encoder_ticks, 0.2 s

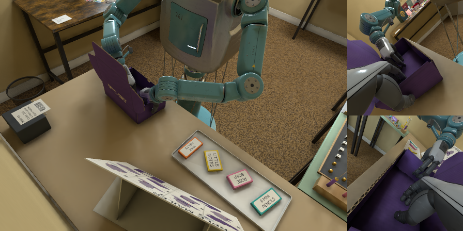R joints 43 28 -55 98 60 -64 -26, 437 -51 18, 0 -1 -100, 25 97 -1, 26, tips 16 25 125, 21 66 125, 4 66 125. L joints 52 33 -56 92 80 -69 -49, 455 96 46, 0 0 -100, 1 100 0, 29, tips 15 -27 123, 21 -71 125, 4 -73 125. Torso joints 313. Base. Camera 924 573 790, -52 -39 -76, -66 74 8
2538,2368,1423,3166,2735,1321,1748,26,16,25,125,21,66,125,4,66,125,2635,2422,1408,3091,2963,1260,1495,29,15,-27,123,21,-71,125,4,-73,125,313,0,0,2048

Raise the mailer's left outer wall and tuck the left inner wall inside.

2537,2370,1424,3168,2735,1321,1747,23,15,29,124,21,65,125,4,66,125,2635,2424,1408,3096,2961,1260,1500,24,15,-29,123,21,-66,124,4,-71,124,312,0,0,2048
